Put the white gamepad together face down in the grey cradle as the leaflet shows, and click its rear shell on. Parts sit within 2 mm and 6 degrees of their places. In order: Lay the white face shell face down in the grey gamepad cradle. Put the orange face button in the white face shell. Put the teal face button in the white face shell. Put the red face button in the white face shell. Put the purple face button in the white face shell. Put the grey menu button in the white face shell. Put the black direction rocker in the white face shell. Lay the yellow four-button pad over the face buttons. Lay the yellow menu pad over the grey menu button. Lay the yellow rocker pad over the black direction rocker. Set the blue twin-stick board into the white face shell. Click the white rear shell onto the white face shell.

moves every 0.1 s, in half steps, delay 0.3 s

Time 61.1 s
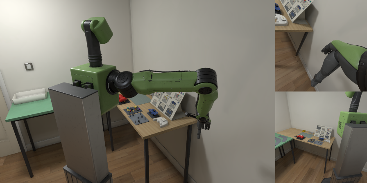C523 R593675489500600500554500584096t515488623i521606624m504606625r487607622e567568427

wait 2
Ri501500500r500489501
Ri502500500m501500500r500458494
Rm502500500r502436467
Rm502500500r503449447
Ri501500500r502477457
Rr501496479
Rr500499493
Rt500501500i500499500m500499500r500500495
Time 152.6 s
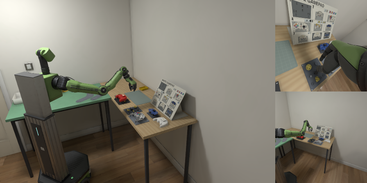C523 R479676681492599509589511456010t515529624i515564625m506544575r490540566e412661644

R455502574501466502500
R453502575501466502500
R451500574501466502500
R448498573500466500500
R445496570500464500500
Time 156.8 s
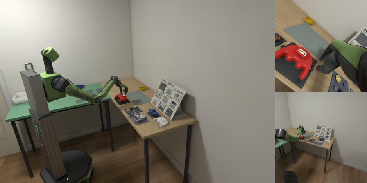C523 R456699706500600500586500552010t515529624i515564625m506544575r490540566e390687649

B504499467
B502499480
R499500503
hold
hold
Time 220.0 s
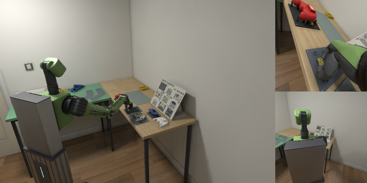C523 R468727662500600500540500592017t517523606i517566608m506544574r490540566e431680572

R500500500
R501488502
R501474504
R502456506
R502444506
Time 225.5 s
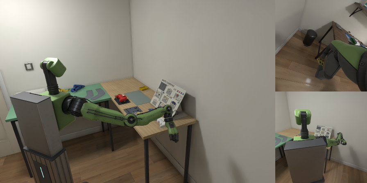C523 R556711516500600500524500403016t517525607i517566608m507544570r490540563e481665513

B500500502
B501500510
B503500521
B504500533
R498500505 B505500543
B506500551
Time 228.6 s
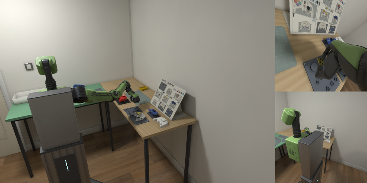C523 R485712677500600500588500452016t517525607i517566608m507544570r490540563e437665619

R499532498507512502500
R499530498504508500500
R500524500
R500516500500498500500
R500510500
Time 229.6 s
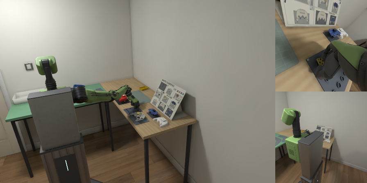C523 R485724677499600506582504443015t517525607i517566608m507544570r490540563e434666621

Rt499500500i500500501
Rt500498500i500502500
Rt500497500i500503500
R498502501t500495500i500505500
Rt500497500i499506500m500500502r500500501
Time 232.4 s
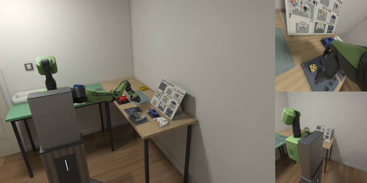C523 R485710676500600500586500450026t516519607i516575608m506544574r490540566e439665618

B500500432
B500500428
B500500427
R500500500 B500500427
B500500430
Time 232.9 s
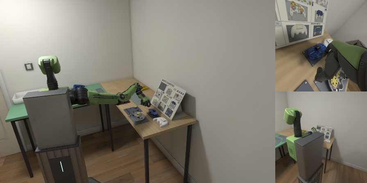C523 R515710645500600500574500432026t516519607i516575608m507544574r490540566e456664599

B500500437
B500500446
B500500456
B500500467
R497500503 B500500481
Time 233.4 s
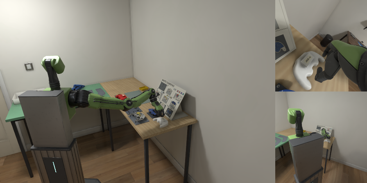C523 R542710598500600500553500415026t516519607i516575608m506544574r490540566e473664570

B501500492
R497498503 B503500490
B507500477
R501500497 B511500461
B515499449
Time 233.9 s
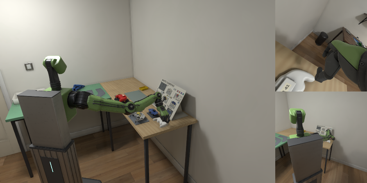C523 R548710578500600500544500410026t516519607i516575608m506544574r490540566e477664557

R501502497 B517499439
B519499433
B520499430
R499498498 B521499429
B520499431
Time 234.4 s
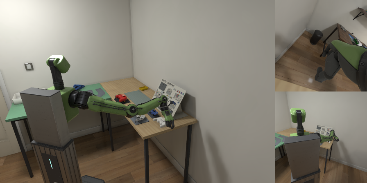C523 R556710554500600500529500404026t516519607i516575608m506544574r490540566e482664544

B518499438
B515499447
R499498503 B512499459
B508500473
R499500503 B503500489
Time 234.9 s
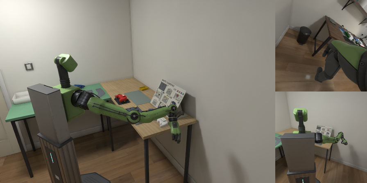C523 R561710512500600500504500400026t516519607i516575608m506544574r490540566e487664521

R498500505
hold
hold
hold
R503488501
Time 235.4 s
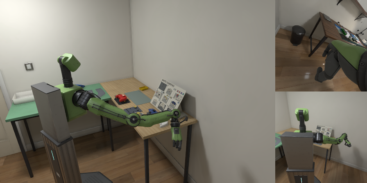C523 R560710498500600500495500400026t516519607i516575608m506544574r490540566e487664514

R504474500501500497500
R506458500500498496500
R507448502500496496500
R509438512503492497500
R507436525506486498500
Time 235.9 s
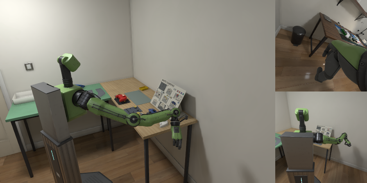C523 R560707498501600500495500400026t516519607i516575608m506544574r490540566e487664513

R507460548507476502500
R506494568507470506500
R504518580508466510500
R501528583506466511500
R499530584506466511500
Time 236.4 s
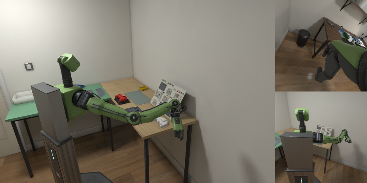C523 R563693504503600504507504400026t516519607i516575608m506544574r490540566e488660513

R497528582508466510500
R495526583508468510500
R494524586507466508500
R492522586507466508500
R489522585507466508500
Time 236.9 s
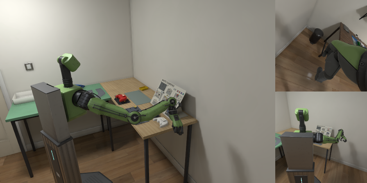C523 R562700527491599509537512408026t516519607i516575608m506544574r490540566e488665523

R487520586507466506500
R485516585507466506500
R483514585507466506500
R481514586506464504500
R477512588506464504500
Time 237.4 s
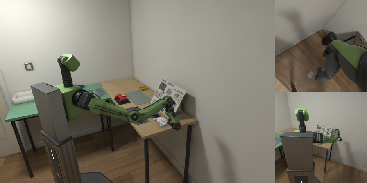C523 R559706550480597510563521426026t516519607i516575608m506544574r490540566e486669534

R477510588506466504500
R475508586506466504500
R473506587505466502500
R470504586507466502500
R468502585505464502500
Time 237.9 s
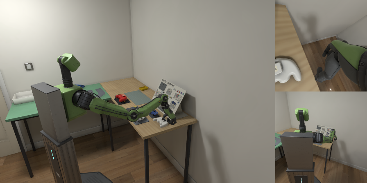C523 R553710573472596507583528452026t516519607i516575608m506544574r490540566e483672546

R468500585504464500500
R466498585506466500500
R463496584506466500500
R461494583506464498500
R458492582506464498500
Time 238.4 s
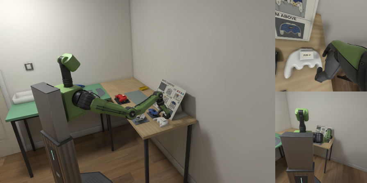C523 R545711596469595502594531483026t516519607i516575608m506544574r490540566e478674557

R456490583506466498500
R456488581506466498500
R453488580505466496500
R450486578507466495500
R448484579507466495500
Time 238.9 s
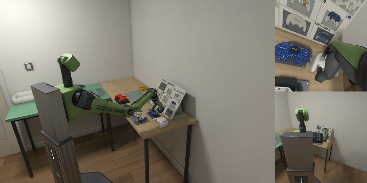C523 R534709618471596496594530517026t516519607i516575608m506544574r490540566e472675568

R448482577506466493500
R445480576508466493500
R442478573508466493500
R441476571508466493500
R441474569508466493500
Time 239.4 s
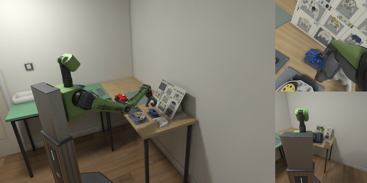C523 R521705639477597493584524549026t516519607i516575608m506544574r490540566e464674579

R439472570507466491500
R435472567507468491500
R434472563507468491500
R434474563508468488500
R435480561508468488500
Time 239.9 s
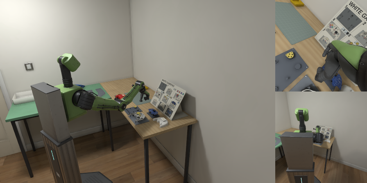C523 R505698659487599493565513575026t516519607i516575608m506544574r490540566e455672588

R444504549507474491500
R460532534506482493500
R477550517
R491552505502498499500
R497540499
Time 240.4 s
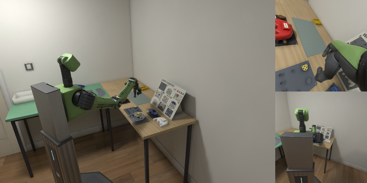C523 R490693674498600498543503590026t516519607i516575608m506544574r490540566e446670595

R499526498
R500512500
hold
R499502498
hold
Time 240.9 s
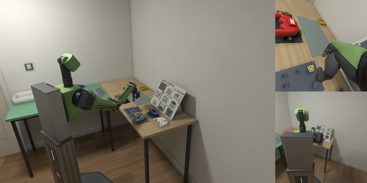C523 R486705678500600500538500593026t516519607i516575608m506544574r490540566e443675594

R500502500
R500510500
R500522500
R499538498
R499550498
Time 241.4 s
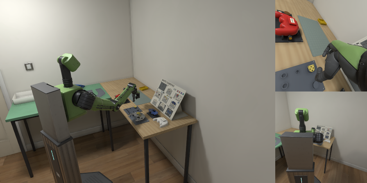C523 R486706677500600500538500593026t516519607i516575608m506544574r490540566e443676594

R500556500
R498554501
R500544500
R500532500
R500522500
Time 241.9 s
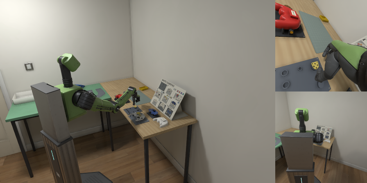C523 R486717677500600500538500593026t516519607i516575608m506544574r490540566e442679592

R500516500
hold
R500502500500500500500
hold
hold
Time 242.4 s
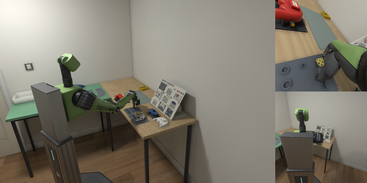C523 R486725677500600500538500592026t516519607i516575608m506544574r490540566e441680592

hold
Rt501504500i501495500
Rt501505500
Ri501495500
Ri500495500
Ri500495500
Rt500502500i500495500
Rt500499499i500499499
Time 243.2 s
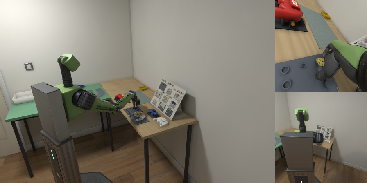C523 R486725677500600500538500592020t517523607i517570608m506544574r490540566e442680591

Rt500500499m500500499r500500499
Rt500501499i500498499m500500498r500500498
Rm500500497
Rt500502500r500501498
hold
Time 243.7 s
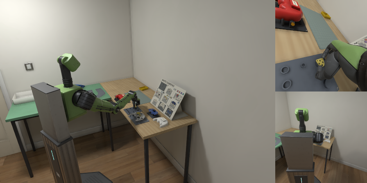C523 R486725677500600500538500592017t517523606i517566607m507544574r490540566e441680591

Ri500498500m500500499
R500498500r500500499
R500488500t500501499
R499476498
R505464490
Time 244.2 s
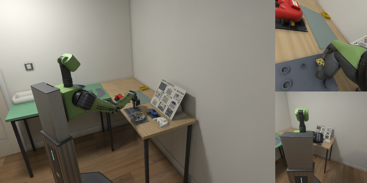C523 R486725677500600500538500592015t517525606i517565608m507544571r490541563e441680591

R510460475500504500500
R522468451500510500500
R533480430500516500500
R542492412498522501500
R546496406498524501500
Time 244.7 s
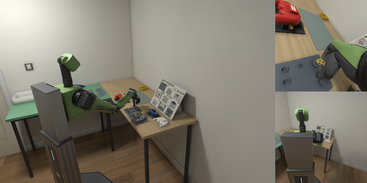C523 R487718675500600500539500592014t517525606i517565608m507544570r490541562e441682590

R547496403500528500500
R545496404500530500500t500501500i500498499
R545498404498532501500
R547498403498532501500
R547496403500534500500i500498499
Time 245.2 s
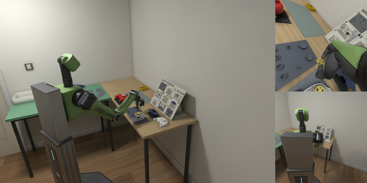C523 R497715654500600500555500584014t517525606i517565608m507544570r490541562e444694577

R546496406500536500500
R544496407498536501500
R544496411498536501500
R542498414500536500500
R539498417500536500500
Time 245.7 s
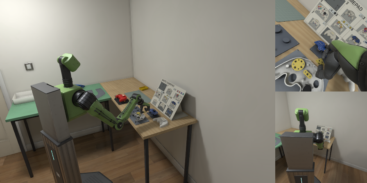C523 R510714625500600500580500559013t517526606i518564607m507544570r490541562e451701559

R538496419498536501500
R538496424498534501500
R536498425499534498500
R533498428500536500500
R533496428500536500500
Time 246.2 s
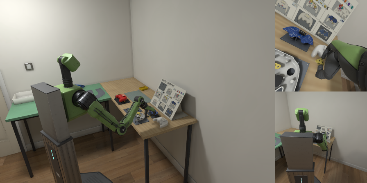C523 R521713602500600500596500528013t517526606i518564607m507544570r490541562e458701543

R532496432498536501500
R530498433498536501500
R529496436500536500500
R528496438500536500500
R529498440500536500500
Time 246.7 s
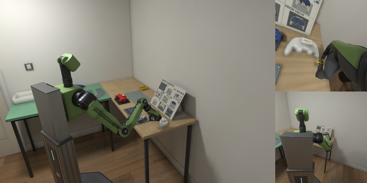C523 R530713583500600500600500495013t517526606i518564607m507544570r490541562e465697531

R527498441500536500500
R525496441500534500500
R526496443499534498500
R526498443500536500500
R526498443498536501500
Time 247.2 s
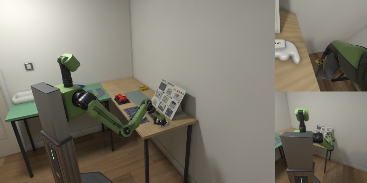C523 R538712566500600500592501461013t517526606i518564607m507544570r490541562e470693524

R524496444498536501500
R524496444500536500500
R524498444500536500500
R526498443500536500500
R527496441499536498500
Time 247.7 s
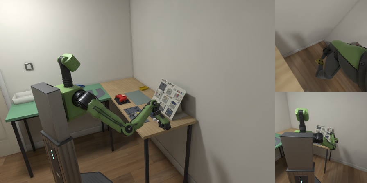C523 R545712551500600500574500432013t517526606i518564607m507544570r490541562e474687520

R529496434499536498500
R529498429498534501500
R532498426500530500500
R533496428500526500500
R529496436500518500500
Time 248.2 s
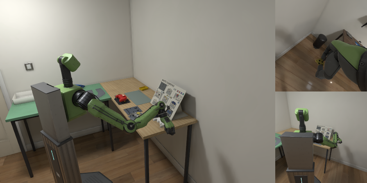C523 R553711535500600500546500411013t517526606i518564607m507544570r490541562e479680519

R523496447499510498500
R516498462
R510498475
R505500490500500500500
hold
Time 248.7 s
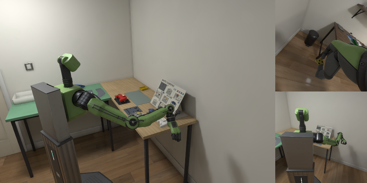C523 R561710517499600500526501403013t517526606i518564607m507544570r490541562e484672517

hold
hold
hold
B497500505
B492500514
